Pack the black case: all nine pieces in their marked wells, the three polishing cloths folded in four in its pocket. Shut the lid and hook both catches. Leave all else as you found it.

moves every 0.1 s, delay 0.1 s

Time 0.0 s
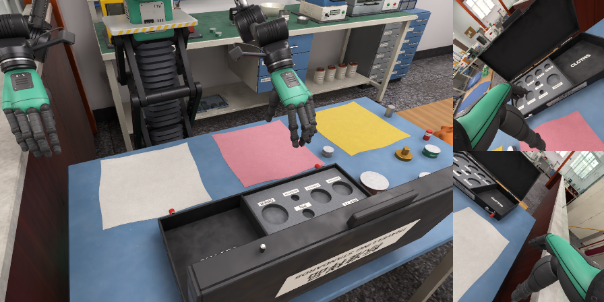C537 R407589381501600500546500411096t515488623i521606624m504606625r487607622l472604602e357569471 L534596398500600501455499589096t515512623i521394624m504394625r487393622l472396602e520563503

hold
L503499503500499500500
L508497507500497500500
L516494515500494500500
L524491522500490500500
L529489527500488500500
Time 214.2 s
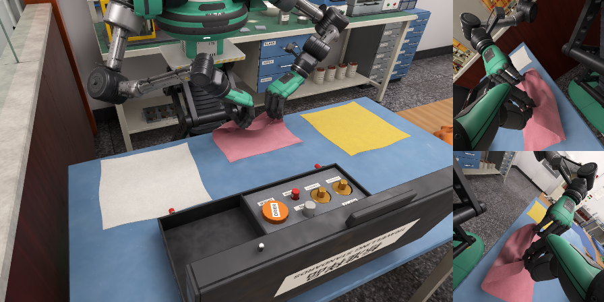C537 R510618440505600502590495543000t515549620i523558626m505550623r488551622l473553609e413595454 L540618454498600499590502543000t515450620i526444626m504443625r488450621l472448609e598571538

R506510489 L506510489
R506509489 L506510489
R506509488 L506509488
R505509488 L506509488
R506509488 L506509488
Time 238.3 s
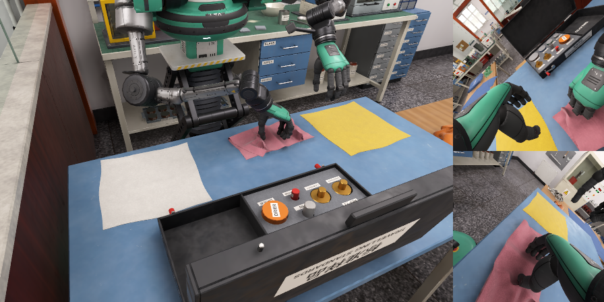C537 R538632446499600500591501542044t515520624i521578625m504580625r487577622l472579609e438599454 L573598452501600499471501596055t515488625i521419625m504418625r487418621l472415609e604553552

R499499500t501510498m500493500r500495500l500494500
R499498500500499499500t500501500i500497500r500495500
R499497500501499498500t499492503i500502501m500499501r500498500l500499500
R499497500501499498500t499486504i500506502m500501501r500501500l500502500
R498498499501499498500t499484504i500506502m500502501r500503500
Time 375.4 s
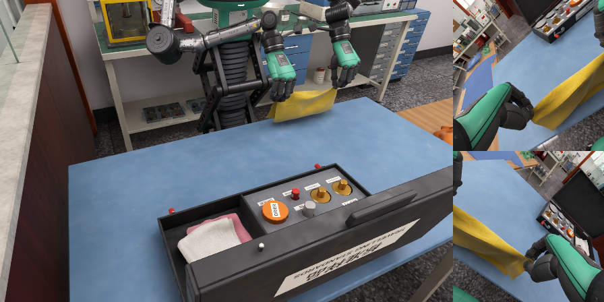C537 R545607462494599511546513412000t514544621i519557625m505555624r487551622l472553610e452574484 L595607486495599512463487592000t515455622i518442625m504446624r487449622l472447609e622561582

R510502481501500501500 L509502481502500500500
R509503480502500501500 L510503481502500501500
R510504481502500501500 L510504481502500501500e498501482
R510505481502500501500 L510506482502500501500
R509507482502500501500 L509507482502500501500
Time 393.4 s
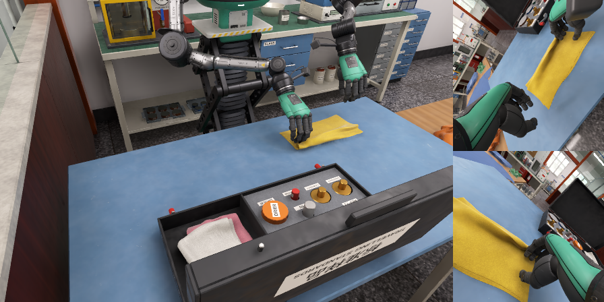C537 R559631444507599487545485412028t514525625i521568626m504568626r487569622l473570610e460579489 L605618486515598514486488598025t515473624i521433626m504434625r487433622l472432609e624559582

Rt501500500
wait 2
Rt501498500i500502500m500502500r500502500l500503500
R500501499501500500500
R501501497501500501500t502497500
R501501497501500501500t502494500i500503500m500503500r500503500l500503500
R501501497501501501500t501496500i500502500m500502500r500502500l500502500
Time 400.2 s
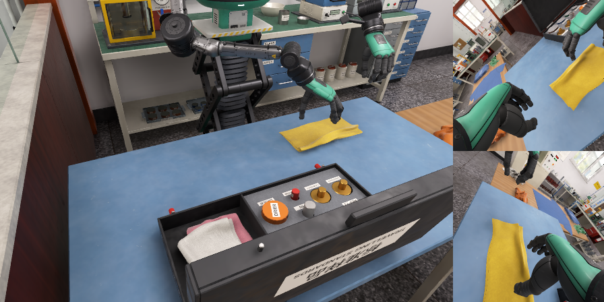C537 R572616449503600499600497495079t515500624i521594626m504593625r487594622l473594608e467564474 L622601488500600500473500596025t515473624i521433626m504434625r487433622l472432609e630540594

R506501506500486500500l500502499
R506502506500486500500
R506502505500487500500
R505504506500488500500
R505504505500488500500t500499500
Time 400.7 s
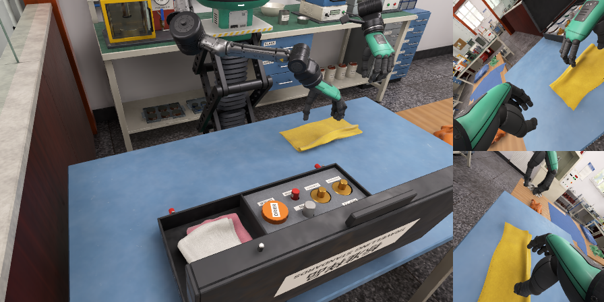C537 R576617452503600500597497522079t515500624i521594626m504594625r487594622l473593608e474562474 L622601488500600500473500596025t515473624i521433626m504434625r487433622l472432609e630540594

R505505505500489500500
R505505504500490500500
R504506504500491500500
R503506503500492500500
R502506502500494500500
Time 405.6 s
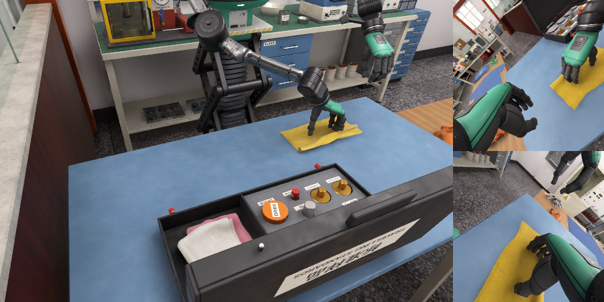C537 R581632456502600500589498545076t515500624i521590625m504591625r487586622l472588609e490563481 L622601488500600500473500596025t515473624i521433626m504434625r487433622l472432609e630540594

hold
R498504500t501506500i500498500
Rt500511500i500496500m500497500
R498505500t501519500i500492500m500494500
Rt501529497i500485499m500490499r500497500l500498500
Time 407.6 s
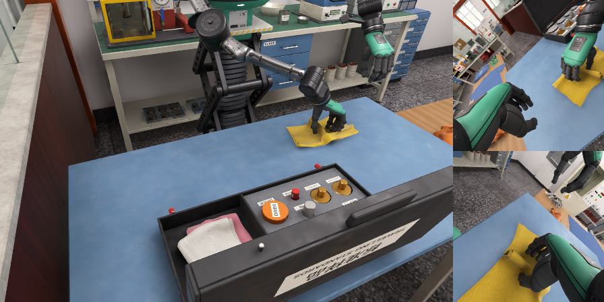C537 R581632456500600500589500545032t516528623i521572624m504576624r487574622l472576609e491562481 L622601488500600500473500596025t515473624i521433626m504434625r487433622l472432609e630540594

Rt501508498m500494500r500495500l500495500
Rt499498501i500497500r500494500l500493500
Rt499493503i500499501r500494500l500494500
Rt499493502i500501501m500499501l500496500
Rt499495502r500497500l500497500
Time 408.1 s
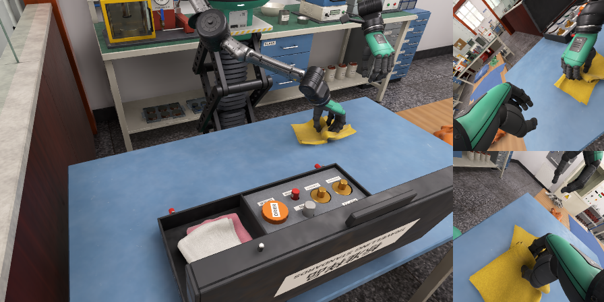C537 R581633456500600500589500545020t516533622i521566624m504570624r487567622l472569609e491562481 L622601488500600500473500596025t515473624i521433626m504434625r487433622l472432609e630540594

Rt500496501m500499501r500498500
Rt500496501
hold
R497504499t500495501i500503501m500501501r500502500l500502500
Rt500494501i500504501m500502501r500505500l500505500
R496504499t500493501i500505501m500503501r500507500l500507500
Rt499497501i501502501m500500501r500503500l500503500
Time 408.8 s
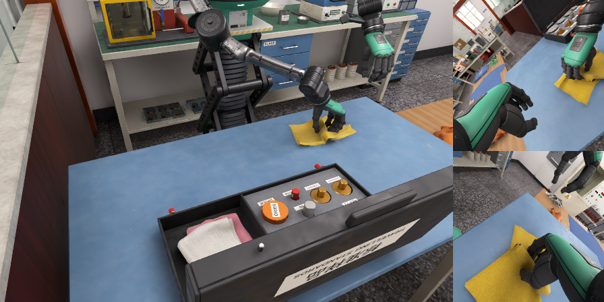C537 R581632456500600500589500545026t515527624i520567625m504570625r487567622l472569609e491562481 L622601488500600500473500596025t515473624i521433626m504434625r487433622l472432609e630540594

R497504499i501502501
R497505499t500502500i501499500m500498500r500497500l500497500
R496505498t500505499i500498500r500494500l500494500
Rt501515496i500493498m500496499
R496504498t502525492i499487496m500494498
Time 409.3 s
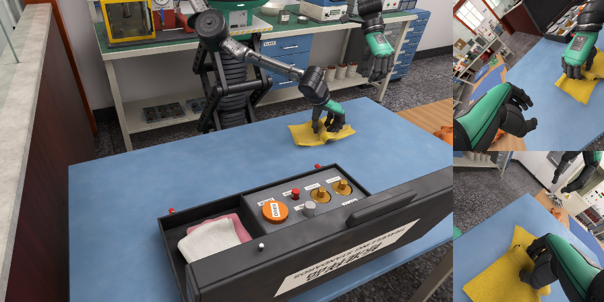C537 R581632456500600500589500545028t515526624i521568625m504569625r487568622l472570609e490563480 L622601488500600500473500596025t515473624i521433626m504434625r487433622l472432609e630540594

Rt503529488i499484495m501492498l501498500
R497503499i499487496m501494498r500498500l501498500
R498503499t502515494m500495499r500497500l500497500
R497504499t502514494i500488496m500495499r500497500l500497500
R497504499t502515493i500487496m500495499r500497500l500497500
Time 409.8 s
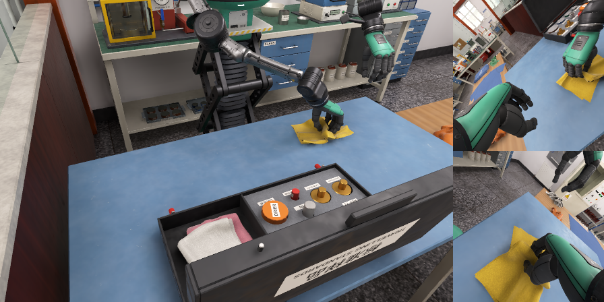C537 R580633456500600500589500545001t516545619i520560623m504563623r487563622l473565609e489563480 L622601488500600500473500596025t515473624i521433626m504434625r487433622l472432609e630540594

R497504499t502516493i500486496m500494499r500497500l500497500
R497505499i499485495m500494498
R496505499t502517492m500493498r500497499l500498500
R496505499i499484495l500498500
Rm500492498
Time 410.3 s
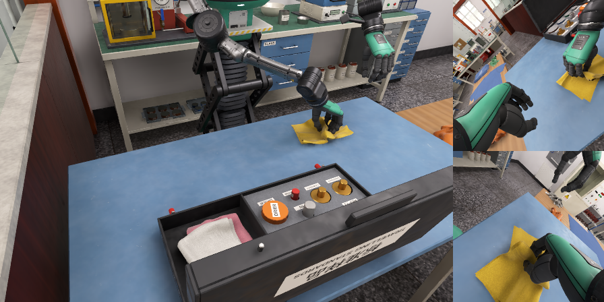C537 R579632456500600500589500545000t516546620i520560624m504562624r487559622l472561609e489563480 L622601488500600500473500596025t515473624i521433626m504434625r487433622l472432609e630540594

Rt503518491i500483494r500499500
R497505499t503519491i500483494r500498500l500499500
Rm501492497l500499500
Rt502520490i499482493r500498500l500498500
Rm501491497
hold
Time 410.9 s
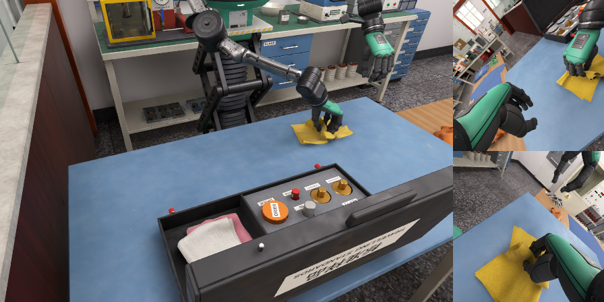C537 R579632455500600500589500545000t517545620i522560625m504561625r487556622l472557609e488563480 L622601488500600500473500596025t515473624i521433626m504434625r487433622l472432609e630540594

Rr500499500
R498504500
R497502500
R498498499t502521489
R498491499
R499482500499501500500i498482493
R499477500m500491496r500499500l500499500
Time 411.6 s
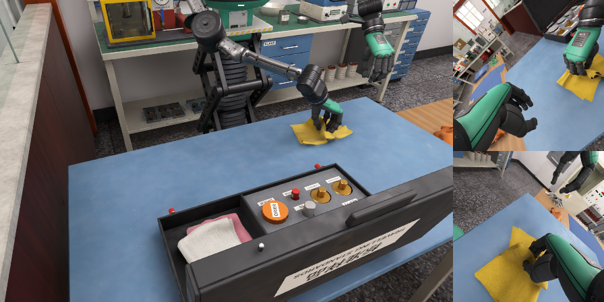C537 R578630455499600500589501545000t517545620i522560625m505561625r487555622l472557609e487563479 L622601488500600500473500596025t515473624i521433626m504434625r487433622l472432609e630540594

R499474500500501499500
R498473499501502499500i497481493
R498474498501502499500
R498474499501502499500t502522489m500491496
R497474499501502498500m500491496r500499500
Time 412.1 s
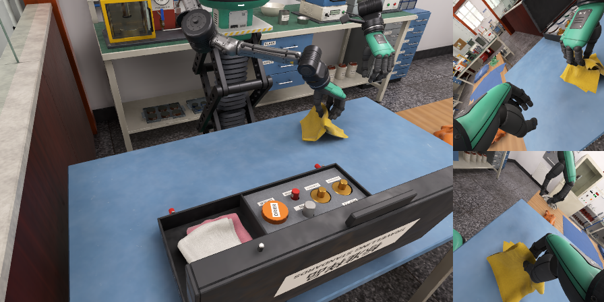C537 R578617455501600500590499543000t516545621i519559626m504560625r487554622l472556609e481561475 L622601488500600500473500596025t515473624i521433626m504434625r487433622l472432609e630540594

R496474498501502498500l500499500
R495475497501502499500t504523488i501480492m501490496
R495475497501502499500e490491492
R494475497
R492477496r500499500
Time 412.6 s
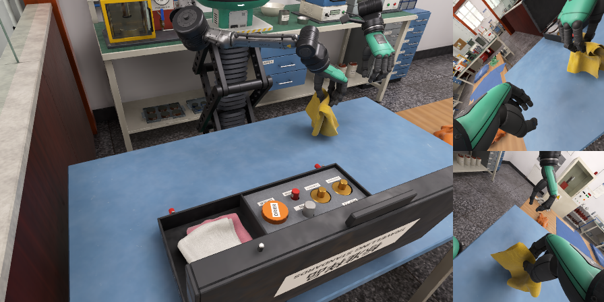C537 R576603453504600501592496539000t516545621i520559626m504560625r487553622l472555609e476559472 L622601488500600500473500596025t515473624i521433626m504434625r487433622l472432609e630540594

R492481496500500500500
R494486497
R496491498
R498496499
hold
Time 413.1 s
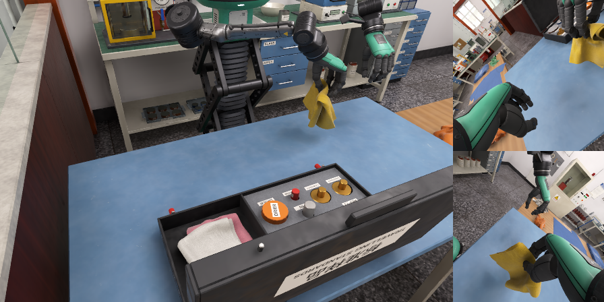C537 R572596452504600501592496539000t516545621i521559626m504560625r487553622l472555609e472556470 L622601488500600500473500596025t515473624i521433626m504434625r487433622l472432609e630540594

hold
hold
hold
hold
hold
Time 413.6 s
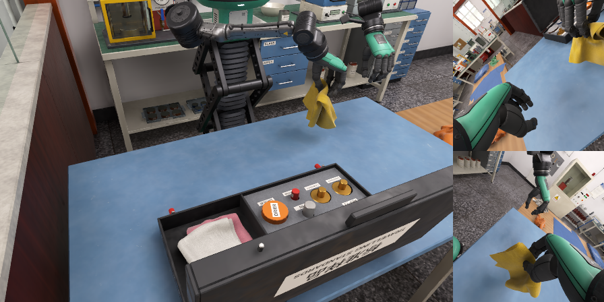C537 R572596452504600501592496539000t516545621i521559626m504560625r487553622l472555609e472556470 L622601488500600500473500596025t515473624i521433626m504434625r487433622l472432609e630540594

hold
hold
hold
hold
hold
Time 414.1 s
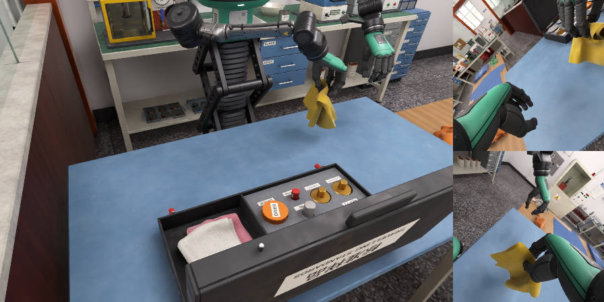C537 R572596452504600501592496539000t516545621i521559626m504560625r487553622l472555609e472556470 L622601488500600500473500596025t515473624i521433626m504434625r487433622l472432609e630540594

hold
R499499500
R498498499
R496497497
R494496496
R492495494
R490494493
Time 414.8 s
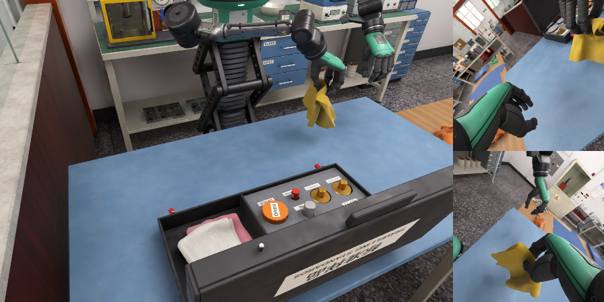C537 R570595450504600501592496539000t516545621i521559626m504560625r487553622l472555609e471555469 L622601488500600500473500596025t515473624i521433626m504434625r487433622l472432609e630540594

R488492491500502500500
R487492490500505499500
R485493489500507498500
R483494489500510498500
R483493488499512498500
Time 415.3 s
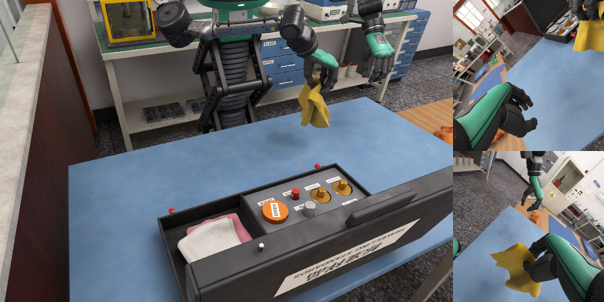C537 R564591446506600501595494532000t516545621i521559626m504560625r487552622l472555609e465555468 L622601488500600500473500596025t515473624i521433626m504434625r487433622l472432609e630540594

R483493488499513497500
R483495489499514496500
R483495489499515496500
R483495488499516497500
R482495488500517496500
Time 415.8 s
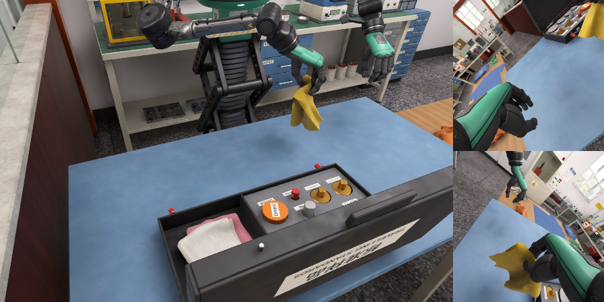C537 R555588439512599497599489504000t516545621i521559626m504560625r487552622l472555609e449557470 L622601488500600500473500596025t515473624i521433626m504434625r487433622l472432609e630540594

R482497489500517496500
R482497489499517496500
R483496488499518496500
R483497488499518496500
R483497488499518496500e480498507
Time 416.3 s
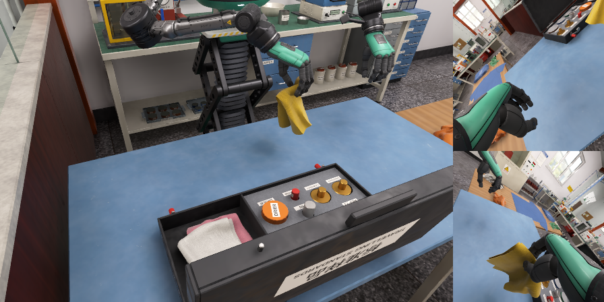C537 R546586433517598492595482476000t516545621i521559626m504560625r487552622l472555609e439557473 L622601488500600500473500596025t515473624i521433626m504434625r487433622l472432609e630540594

R482498489499517496500
R482498489499517497500
R483498489499516497500
R483498488499516497500
R483499488499515497500
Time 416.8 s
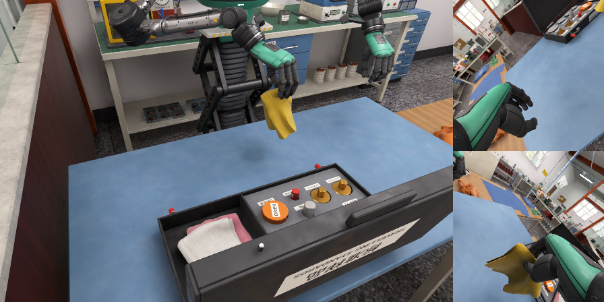C537 R538585427520597485583475449000t515545621i521559626m504560625r487552622l472555609e431557477 L622601488500600500473500596025t515473624i521433626m504434625r487433622l472432609e630540594

R483499488499513497500
R483499488499511497500
R483499488500510498500
R483499488500508499500
R484499488
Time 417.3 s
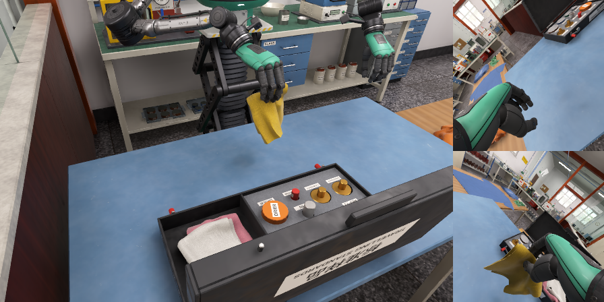C537 R529585420521596480569471433000t515545621i521559626m504560626r487552622l472555609e425558481 L622601488500600500473500596025t515473624i521433626m504434625r487433622l472432609e630540594

R484499489
R486499490500500500500
R488499491
R491499493
R492500495
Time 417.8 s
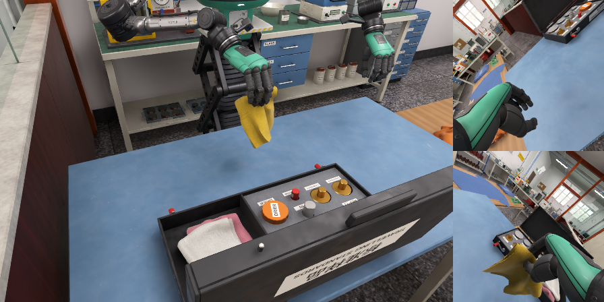C537 R521585415520596479567471432000t515545621i521559626m504560626r487552622l472555609e421555482 L622601488500600500473500596025t515473624i521433626m504434625r487433622l472432609e630540594

R495500497
R497500498
hold
hold
hold
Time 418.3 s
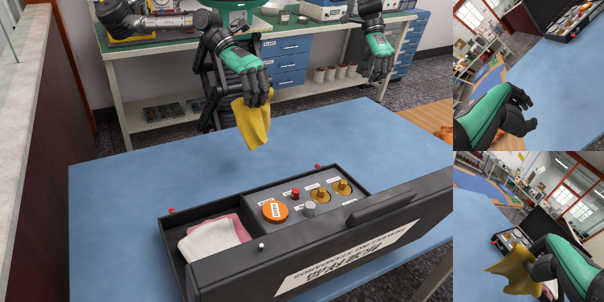C537 R519585414520596479567471432000t515545621i521559626m504560626r487552622l472555609e420554482 L622601488500600500473500596025t515473624i521433626m504434625r487433622l472432609e630540594

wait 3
B502498500
B507493500
B515485500
B523477500
B530470500
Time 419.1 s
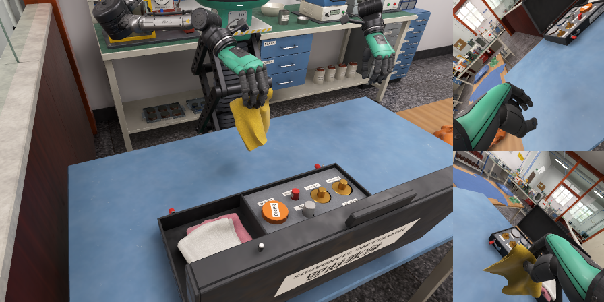C537 R518584410520596479567471432000t515545621i521559626m504560626r487552622l472555609e418554479 L620601484499600500473500596025t515473624i521433626m504434625r487433622l472432609e629540591

B535465500
B539462500
B541460500
B540460500
L500500500 B538461500
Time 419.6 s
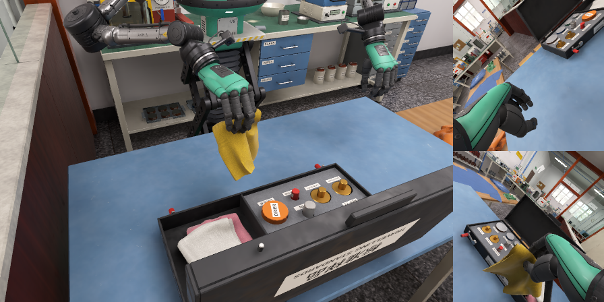C537 R508585383520596479567471432000t515545621i521559626m504560626r487552622l472555609e409554455 L610601458500600500473500596025t515473624i521433626m504434625r487433622l472432609e620540567

B535465500
B531470500
B524477500
B516484500
B508492500
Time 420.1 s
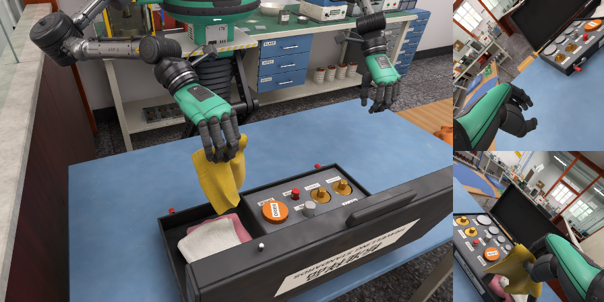C537 R500585361520596480567471432000t515545621i521559626m504560626r487552622l472555609e400554432 L602601436500600501473499596025t515473624i521433626m504434625r487433622l472432609e611540544

hold
hold
hold
hold
hold
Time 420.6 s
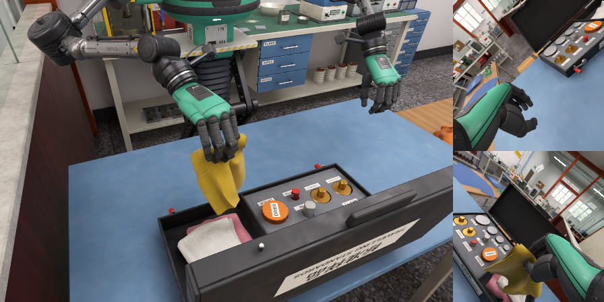C537 R500584361520596479567471432000t515545621i521559626m504560626r487552622l472555609e399554429 L602601436500600500473500596025t515473624i521433626m504434625r487433622l472432609e610540542

hold
hold
hold
hold
hold
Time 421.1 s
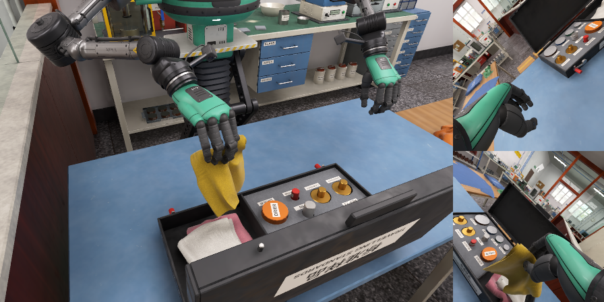C537 R499585361520596479567471432000t515545621i521559626m504560626r487552622l472555609e399554429 L602601435500600500473500596025t515473624i521433626m504434625r487433622l472432609e610540541

hold
hold
R500500497
R500500494
R500500487
R500500481
